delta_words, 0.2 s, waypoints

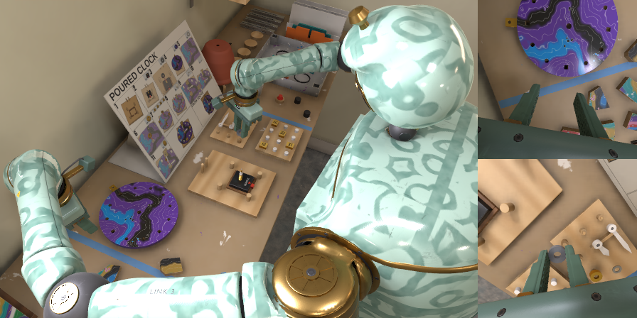R 74 791 814, 0 100 1, -61 -1 79, 24. L -285 759 461, 20 97 16, 62 0 -79, 50. Base. Camera 867, 6 75 66, 100 -9 0

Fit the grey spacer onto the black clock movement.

R up 27 near 42 tipnear 1 close 6 L right 0 tipaway 0
